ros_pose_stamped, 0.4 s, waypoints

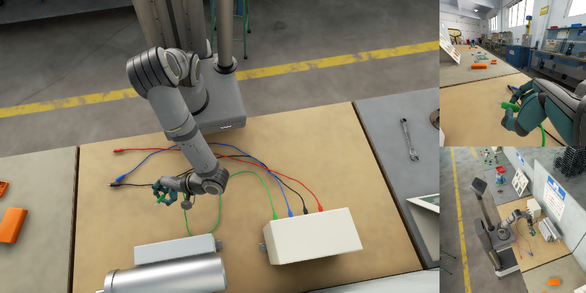R 393 -136 106, 35 -56 -75, -80 -60 8, 3, tips 15 26 90, 17 46 92, 5 38 52. Base. Camera 617 35 918, -41 5 -91, 19 98 -3
pose: {position: {x: 0.3934, y: -0.1356, z: 0.1064}, orientation: {x: 0.842, y: -0.406, z: 0.300, w: 0.190}}
gripper: {position: 0.0031}
thumb: {thumb_x: 0.0148, thumb_y: 0.0262, thumb_z: 0.0902}
index: {index_x: 0.0165, index_y: 0.0459, index_z: 0.0924}
middle: {middle_x: 0.0053, middle_y: 0.0379, middle_z: 0.0520}
base: {forward: 0.0000, left: 0.0000, turn_left: 0.000}

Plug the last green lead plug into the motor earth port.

pose: {position: {x: 0.4209, y: -0.1058, z: 0.1043}, orientation: {x: 0.924, y: -0.194, z: 0.319, w: 0.087}}
gripper: {position: 0.0000}
thumb: {thumb_x: 0.0165, thumb_y: 0.0364, thumb_z: 0.0859}
index: {index_x: 0.0178, index_y: 0.0340, index_z: 0.0846}
middle: {middle_x: 0.0053, middle_y: 0.0380, middle_z: 0.0527}
base: {forward: -0.0002, left: -0.0002, turn_left: 0.000}
